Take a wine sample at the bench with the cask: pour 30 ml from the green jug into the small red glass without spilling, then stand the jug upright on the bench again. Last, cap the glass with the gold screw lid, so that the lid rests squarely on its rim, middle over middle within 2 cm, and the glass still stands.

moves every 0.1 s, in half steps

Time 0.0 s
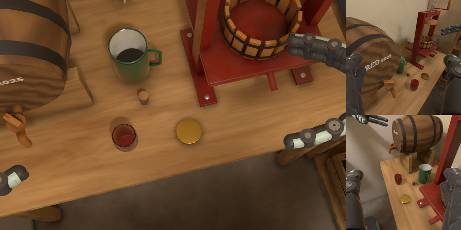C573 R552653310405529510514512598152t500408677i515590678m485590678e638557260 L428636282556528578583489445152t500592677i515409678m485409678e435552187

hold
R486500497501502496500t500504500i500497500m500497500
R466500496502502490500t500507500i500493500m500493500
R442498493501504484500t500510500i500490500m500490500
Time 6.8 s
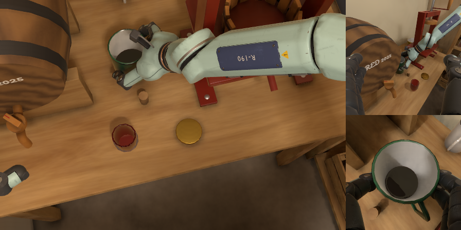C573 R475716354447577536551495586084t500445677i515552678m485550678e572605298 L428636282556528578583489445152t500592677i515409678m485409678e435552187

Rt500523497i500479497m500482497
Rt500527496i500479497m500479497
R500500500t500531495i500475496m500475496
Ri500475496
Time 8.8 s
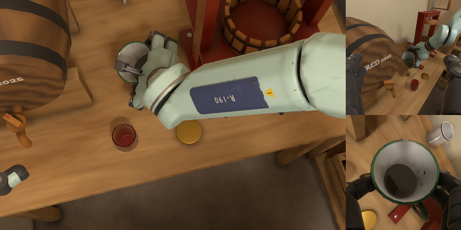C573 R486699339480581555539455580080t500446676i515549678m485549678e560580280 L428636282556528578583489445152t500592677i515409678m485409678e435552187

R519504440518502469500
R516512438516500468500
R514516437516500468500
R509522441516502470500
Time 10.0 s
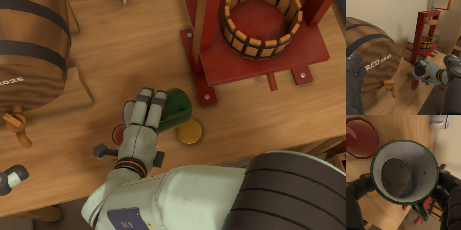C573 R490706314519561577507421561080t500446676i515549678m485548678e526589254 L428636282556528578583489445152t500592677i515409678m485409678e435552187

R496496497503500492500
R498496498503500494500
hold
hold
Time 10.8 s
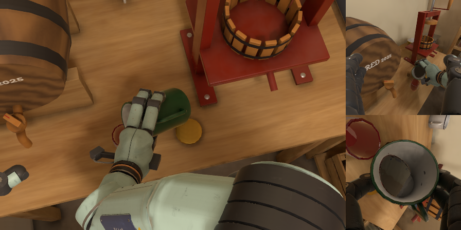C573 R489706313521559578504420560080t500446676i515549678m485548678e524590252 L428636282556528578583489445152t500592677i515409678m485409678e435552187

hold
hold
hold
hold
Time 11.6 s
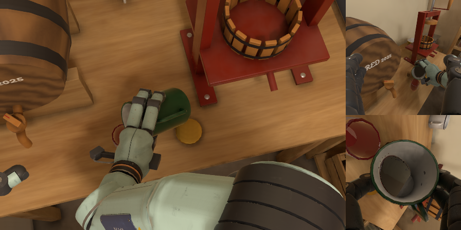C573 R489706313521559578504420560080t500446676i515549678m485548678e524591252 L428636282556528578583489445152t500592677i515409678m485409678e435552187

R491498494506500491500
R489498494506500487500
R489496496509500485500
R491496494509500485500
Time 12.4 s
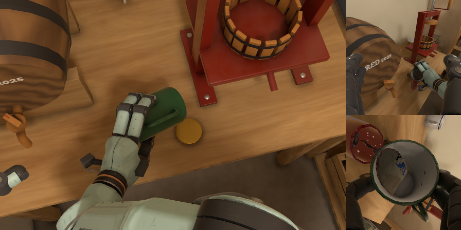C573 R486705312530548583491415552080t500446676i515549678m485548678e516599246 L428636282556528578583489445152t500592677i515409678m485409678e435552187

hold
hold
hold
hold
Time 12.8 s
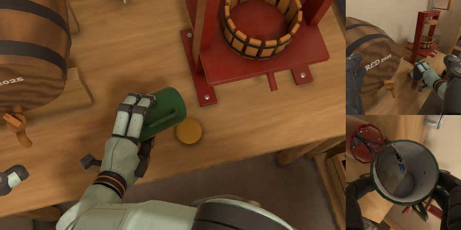C573 R486705312530547583490415552080t500446676i515549678m485548678e516599245 L428636282556528578583489445152t500592677i515409678m485409678e435552187

hold
hold
hold
hold
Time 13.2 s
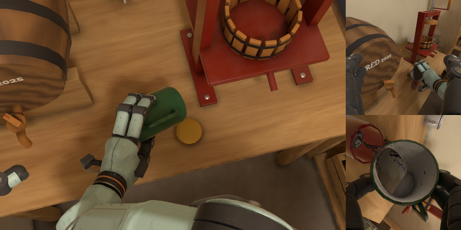C573 R486705312530547583490415552080t500446676i515549678m485548678e516599245 L428636282556528578583489445152t500592677i515409678m485409678e435552187

R500498500500500500500
R502498500497500508500
R506500503491500515500
R508502503488500518500
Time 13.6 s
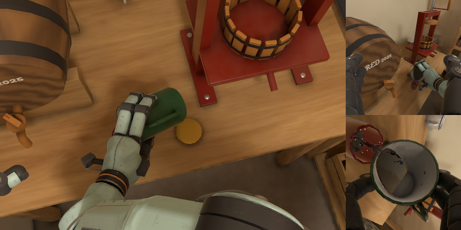C573 R487705312527551582495416554080t500446676i515549678m485548678e518597247 L428636282556528578583489445152t500592677i515409678m485409678e435552187

R506502501488500518500
R504502501494500513500
R502500500497500508500
R502498500497500504500
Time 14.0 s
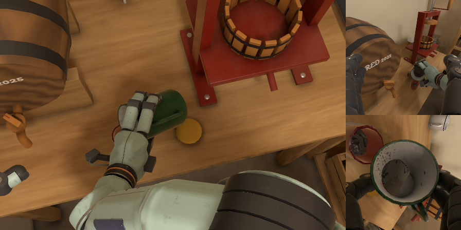C573 R487706313522558578503419559080t500446676i515549678m485548678e522592251 L428636282556528578583489445152t500592677i515409678m485409678e435552187

hold
hold
hold
hold
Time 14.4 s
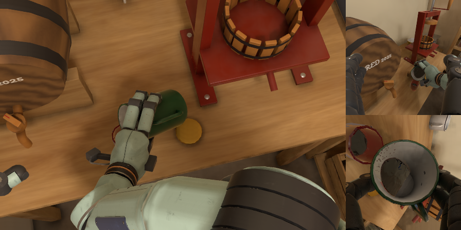C573 R487706313521559578504420560080t500446676i515549678m485548678e523592252 L428636282556528578583489445152t500592677i515409678m485409678e435552187

hold
hold
hold
hold
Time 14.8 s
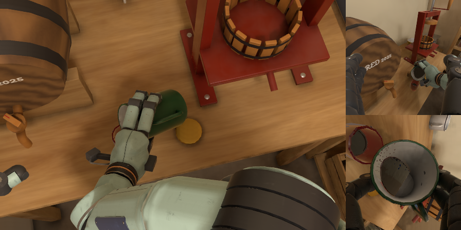C573 R487706313521559578504420560080t500446676i515549678m485548678e523592251 L428636282556528578583489445152t500592677i515409678m485409678e435552187

hold
hold
hold
hold
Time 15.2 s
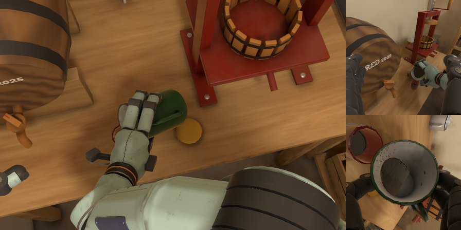C573 R487706313521559578504420560080t500446676i515549678m485548678e523592251 L428636282556528578583489445152t500592677i515409678m485409678e435552187

hold
hold
hold
hold
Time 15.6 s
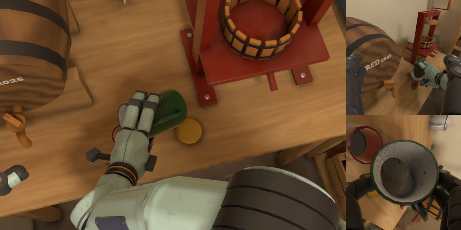C573 R487706313521559578504420560080t500446676i515549678m485548678e523592251 L428636282556528578583489445152t500592677i515409678m485409678e435552187

hold
R504498501499500504500
R509498504496500509500
R513496508492500513500
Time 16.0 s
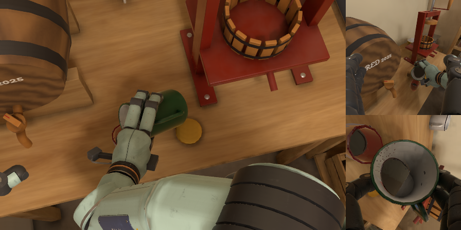C573 R488706313519561577507421561080t500446676i515549678m485548678e524590253 L428636282556528578583489445152t500592677i515409678m485409678e435552187

R514492515489500516500
R512486523488500522500
R511478530487500526500
R503470539485498528500
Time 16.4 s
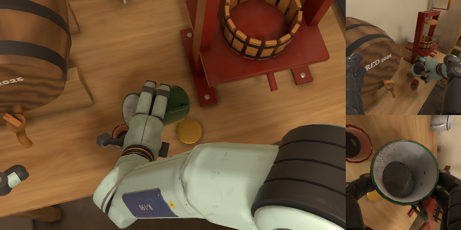C573 R490704318509569571519428567080t500446676i515549678m485548678e534583260 L428636282556528578583489445152t500592677i515409678m485409678e435552187

R495466548482498529500
R484468552482498531500
R476472554484500532500
R465480557484500532500
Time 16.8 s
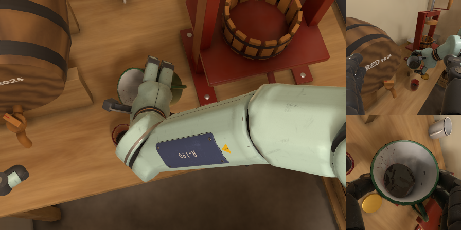C573 R487699328492578562532443576080t500446676i515549678m485548678e550578271 L428636282556528578583489445152t500592677i515409678m485409678e435552187

R461490556482500533500e555518555
R459500555482500533500
R459508555484500534500
R460516550484498534500
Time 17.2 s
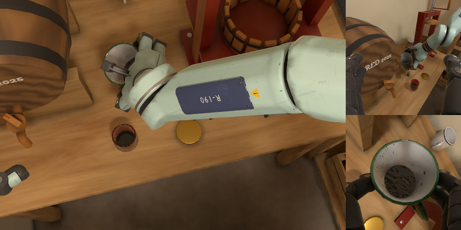C573 R478699340473581552544463582080t500446676i515549678m485548678e559583282 L428636282556528578583489445152t500592677i515409678m485409678e435552187

R468526543484498534500
R475532536484500532500
R483538527482500529500
R488540520485500526500
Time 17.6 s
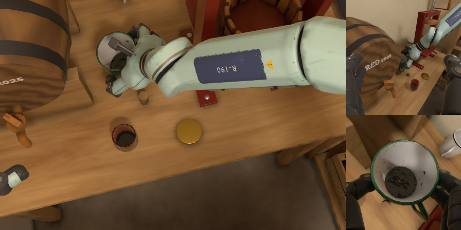C573 R472705347458580543550481585080t500446676i515549678m485548678e566594291 L428636282556528578583489445152t500592677i515409678m485409678e435552187

R493540515490500521500
R495534507494498513500
R497526504497498508500
R498520500497500504500
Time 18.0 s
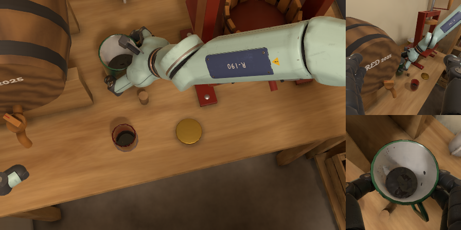C573 R471714350447577537551494586080t500446676i515549678m485548678e569603296 L428636282556528578583489445152t500592677i515409678m485409678e435552187

R500514500
R498506500
R500500500
hold
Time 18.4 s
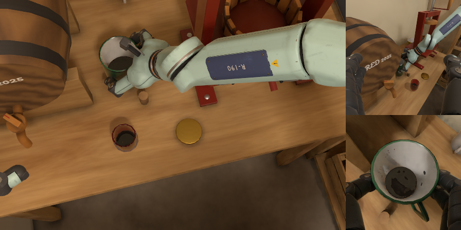C573 R471716350447577536551495586080t500446676i515549678m485548678e569605297 L428636282556528578583489445152t500592677i515409678m485409678e435552187

hold
hold
R500502500t500527496i500479498m500479497
Rt500511499i500491499m500491499
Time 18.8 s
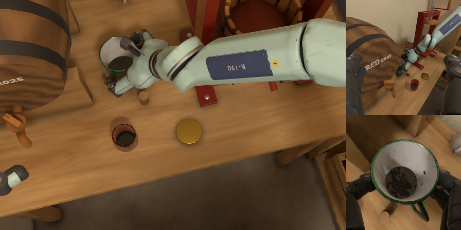C573 R471716350447577536551495586080t500446676i515549678m485548678e569605297 L428636282556528578583489445152t500592677i515409678m485409678e435552187

Rt500499500i500500501m500500501
Ri500501500m500501500
Rt500499500
Ri500500499m500500499
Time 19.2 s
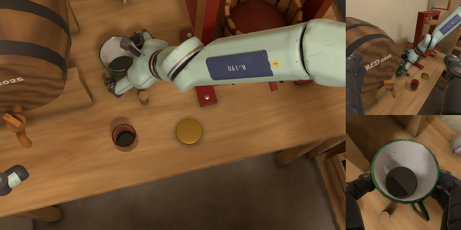C573 R471716350447577536551495586084t500444676i515551678m485550678e569605297 L428636282556528578583489445152t500592677i515409678m485409678e435552187

Rt500498500i500501500m500502500
Rt500494500i500507500m500507500
Rt500490500i500512500m500513500
Rt500492500m500511500
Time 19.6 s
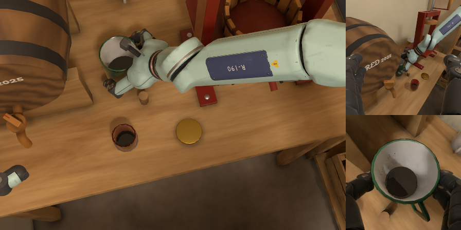C573 R471716350447577536551495586096t500439676i515557678m485556678e569605297 L428636282556528578583489445152t500592677i515409678m485409678e435552187

R500498500t500497500i500506500m500506500
hold
hold
Rt500501500
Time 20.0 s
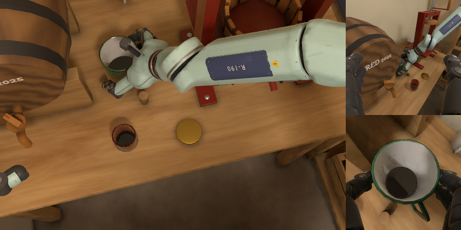C573 R471716350447577536551495586105t500435676i515563678m485562678e569605297 L428636282556528578583489445152t500592677i515409678m485409678e435552187

hold
hold
hold
R507482495
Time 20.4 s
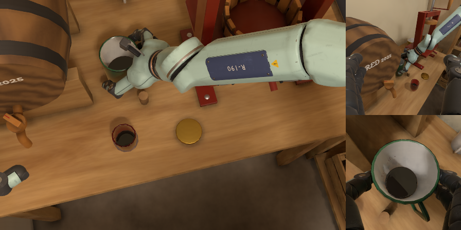C573 R471716350447577536551495586104t500436676i515563678m485562678e569605297 L428636282556528578583489445152t500592677i515409678m485409678e435552187

R516462489e528472501
R523444484502500502500e541460499
R529440477e544452494
R533438463504502503500
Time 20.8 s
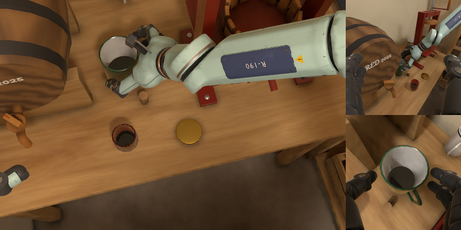C573 R474707347446576537551494586104t500436676i515563678m485562678e577597296 L428636282556528578583489445152t500592677i515409678m485409678e435552187

R538442450508504503500
R542456439513506506500
R540472428514508511500
R537492423516510513500
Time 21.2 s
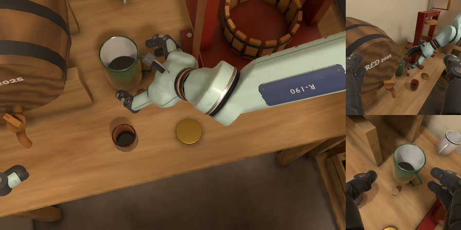C573 R483696336445571544554490583104t500436676i515563678m485562678e593593298 L428636282556528578583489445152t500592677i515409678m485409678e435552187

R537504421518510513500
R539518422519508516500
R542530428517508515500
R545542435517508515500
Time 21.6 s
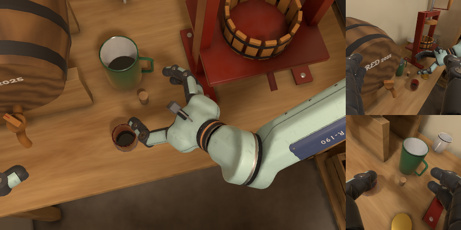C573 R492698318442557557562486577104t500436676i515563678m485562678e600604302 L428636282556528578583489445152t500592677i515409678m485409678e435552187

R551554442519508516500
R558562450519508518500
R567570459519510518500
R569574468521510518500
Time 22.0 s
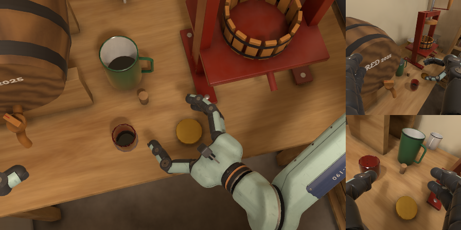C573 R504709308439542568568484571104t500436676i515563678m485562678e605631307 L428636282556528578583489445152t500592677i515409678m485409678e435552187

R564570473519508516500
R555562478516506513500
R544550482512506510500
R533538488511506508500
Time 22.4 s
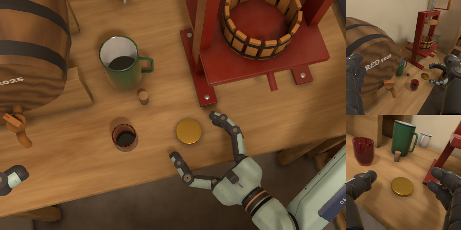C573 R516721304439527575573483566104t500436676i515563678m485562678e613656304 L428636282556528578583489445152t500592677i515409678m485409678e435552187

R518520493
R507508497
R500502500500500500500
hold
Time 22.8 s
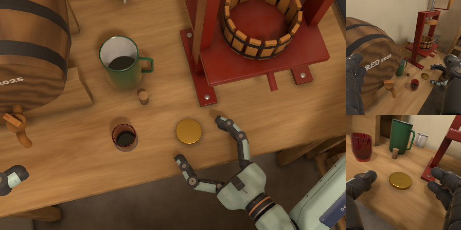C573 R518724303440524576575482564104t500436676i515563678m485562678e615661303 L428636282556528578583489445152t500592677i515409678m485409678e435552187

R497502504t500502500i500498500m500498500
R492510511t500506500i500494500m500494500
R484516519t500509500i500491500m500491500
R480520523t500510500i500489500m500490500
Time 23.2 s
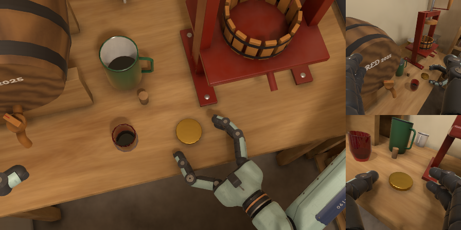C573 R517725305440524576575483564098t500439676i515560678m485559678e613661303 L428636282556528578583489445152t500592677i515409678m485409678e435552187

R477522524t500503500i500497500m500497500
R480522523t500494500
R482520519t500496500i500498500m500498500e477494504
R490516512t500501500m500497500
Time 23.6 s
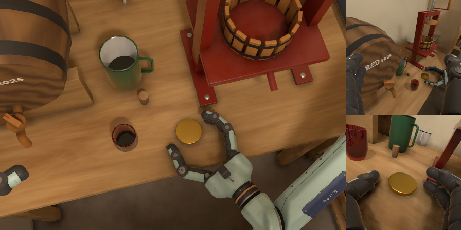C573 R512730310440524576575483564090t500442676i515554678m485554678e609661303 L428636282556528578583489445152t500592677i515409678m485409678e435552187

R495512507t500505500i500496500
R499510504t500505500
R501510504t500506500i500496500m500496500
Rt500516499i500488499m500488499
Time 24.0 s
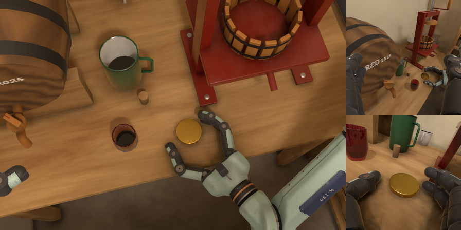C573 R511731311439523576574484565084t500444676i515551678m485551678e608661303 L428636282556528578583489445152t500592677i515409678m485409678e435552187

Rt500523498i500483498m500483498
Rt500501500i500503500m500503500
Rt500492501m500509501
Rt500487501m500512501
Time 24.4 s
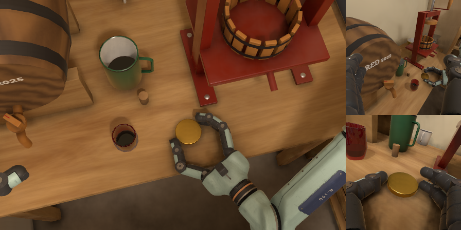C573 R511731311440524576575483564067t500456676i515545678m485546678e607661303 L428636282556528578583489445152t500592677i515409678m485409678e435552187

Rt500487501m500506500
Rt500488501m500502500
Rt500488501m500499500
R500508498t500502501i500497500m500497500 L500500500
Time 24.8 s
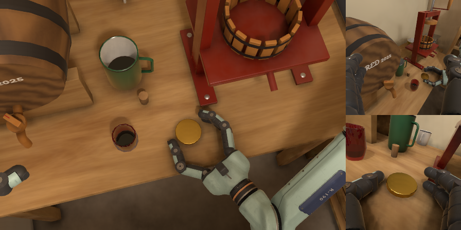C573 R511731311440523576575484564078t500450677i515550678m485552678e608661303 L428636282556528578583489445152t500592677i515409678m485409678e435552187

Rt500508500i500493500m500493500
Rt500511500i500490500m500491500
Rt500512500i500488500m500489500
Rt500512500i500488500m500488500
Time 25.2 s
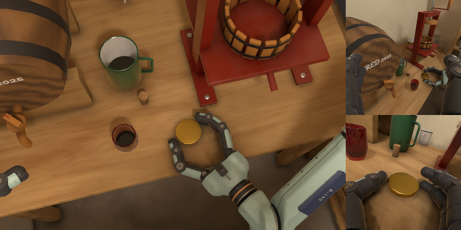C573 R511731311439523576575484565065t500456677i515543678m485545678e607661303 L428636282556528578583489445152t500592677i515409678m485409678e435552187

Rt500506500i500489500m500488500
Rt500502499i500501500m500498500 L500500500
Rt500505498i500502499m500496498
R502506500t500508497i500501499m500495498
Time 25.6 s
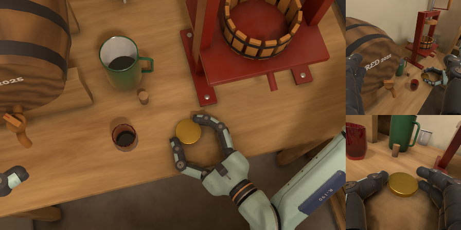C573 R511731311440523576575483564057t500460677i515536678m485542679e607661303 L428636282556528578583489445152t500592677i515409678m485409678e435552187

Rt500509498i500498499
Rt500509498i500496499m500492499
Ri500497500 L500500502
Rm500491499
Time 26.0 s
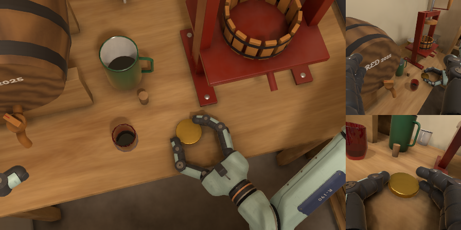C573 R511731311440524576575483564053t500462676i515533677m485543678e607661303 L428636282556528578583489445152t500592677i515409678m485409678e435552187

R504504501
hold
R504500501
R504492501
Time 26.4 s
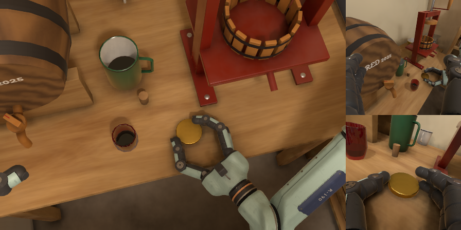C573 R511731311440524576575483564053t500462676i515532677m485543678e607661303 L428636282556528578583489445152t500592677i515409678m485409678e435552187

R498480500
R488466498500498500500
R479456494
R469446492500496500500
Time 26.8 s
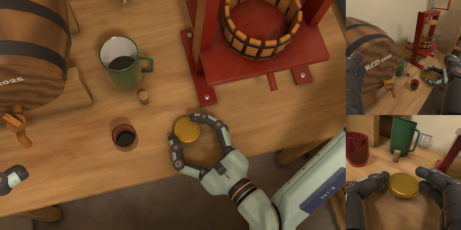C573 R509726311439524576574483565053t500463676i515532677m485543678e607657304 L428636282556528578583489445152t500592677i515409678m485409678e435552187

R457438490e474462509
R445436488500496500500
R434438486500494500500 L500500500
R425446486500492502500
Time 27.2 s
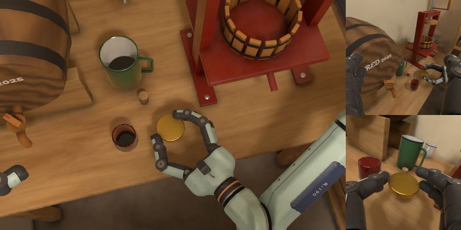C573 R497712308437524573572483568053t500463676i515532677m485543678e600649306 L428636282556528578583489445152t500592677i515409678m485409678e435552187

R421458485500494502500t500507499i500499500m500490499
R423472486502494500500
R429484487500494500500e438484495
R439496491500496500500e446490494
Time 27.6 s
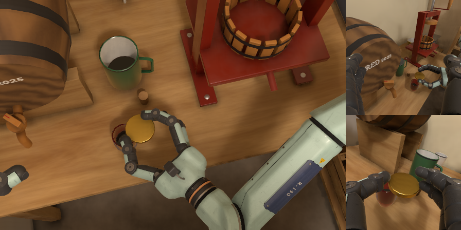C573 R481705305433524571569483571052t500463676i515532677m485543678e587646305 L428636282556528578583489445152t500592677i515409678m485409678e435552187

R452504493500496500500
R471510495
R484510497
hold
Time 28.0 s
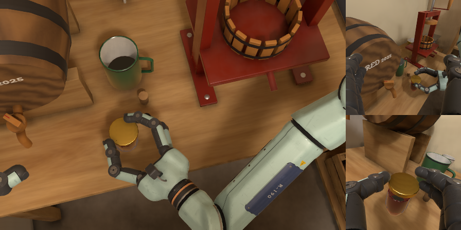C573 R474707304432524570568483572052t500463676i515532677m485543678e581647304 L428636282556528578583489445152t500592677i515409678m485409678e435552187

hold
hold
R500506500
R500512498
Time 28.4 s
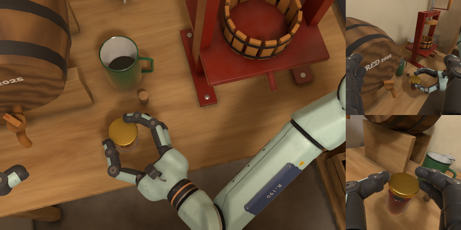C573 R473707304432524570568483572052t500463676i515532677m485543678e581647304 L428636282556528578583489445152t500592677i515409678m485409678e435552187

R498516498
R498516500
R498516500
R500516500
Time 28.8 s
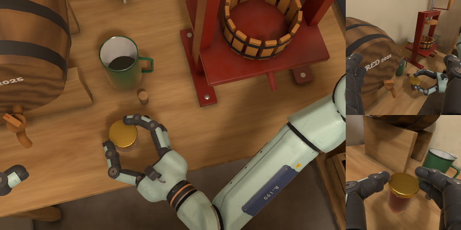C573 R473711304432524570568483572052t500463676i515532677m485543678e580650304 L428636282556528578583489445152t500592677i515409678m485409678e435552187

R500512500
R500508500
hold
hold
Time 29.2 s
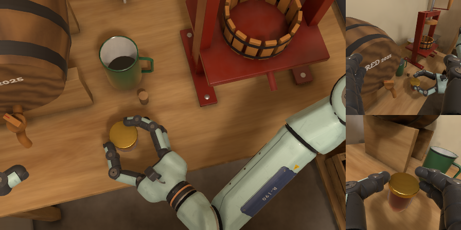C573 R473713304432524570568483572052t500463676i515532677m485543678e580651303 L428636282556528578583489445152t500592677i515409678m485409678e435552187

hold
hold
hold
hold
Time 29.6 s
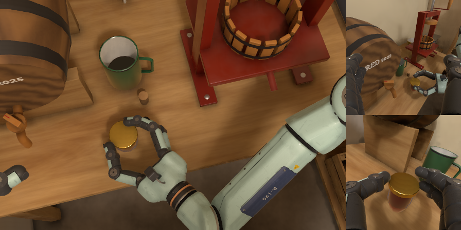C573 R473713304432524569568483572052t500463676i515532677m485543678e580651303 L428636282556528578583489445152t500592677i515409678m485409678e435552187

Rt500504499m500493499
Rt500501500m500498500
Rt500499500m500501500
Ri500501500
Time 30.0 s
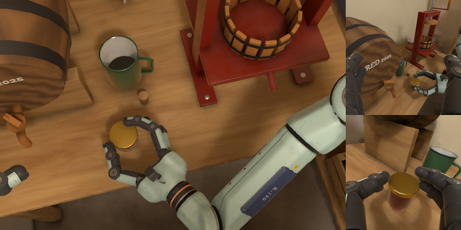C573 R473713304432524569568483572054t500462676i515532677m485544678e580651303 L428636282556528578583489445152t500592677i515409678m485409678e435552187

Rt500499500i500502500m500501500
Rt500499500m500501500
Rt500496500i500505500m500504500
Rt500490500i500511501m500507500
